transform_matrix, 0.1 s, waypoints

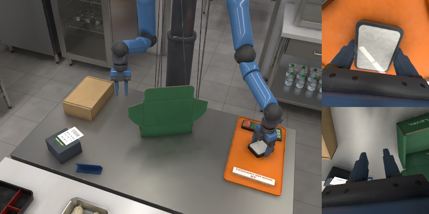R 374 -308 151, 26 2 -96, -7 100 0, 34. L 586 368 18, 0 0 -100, 88 47 0, 80. Base. Camera 1573 -119 1111, -75 0 -66, -2 100 3
right matrix: -0.963 -0.066 0.262 0.374 -0.062 0.998 0.021 -0.308 -0.263 0.004 -0.965 0.151; gripper: 0.034
left matrix: -0.471 0.882 0.000 0.586 0.882 0.471 0.000 0.368 0.000 0.000 -1.000 0.018; gripper: 0.080
base: 0.000 0.000 0.000

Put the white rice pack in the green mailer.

right matrix: -0.963 -0.066 0.262 0.374 -0.063 0.998 0.020 -0.308 -0.263 0.003 -0.965 0.151
left matrix: -0.471 0.882 0.001 0.585 0.882 0.471 -0.001 0.368 -0.001 0.000 -1.000 0.086; gripper: 0.077
